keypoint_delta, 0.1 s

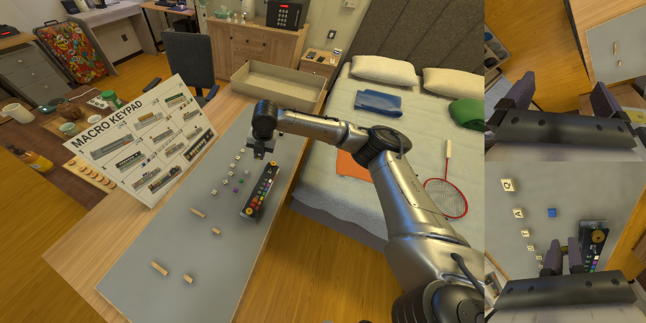R 66 479 382, 0 100 1, 95 0 -31, 13. L -449 233 -108, 0 100 0, 87 0 50, 94. Base. Head -30 54. Camera 571, 0 81 58, 100 0 0

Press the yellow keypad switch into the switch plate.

R497501450513500496487500501 L500500500 B500500500 E501500
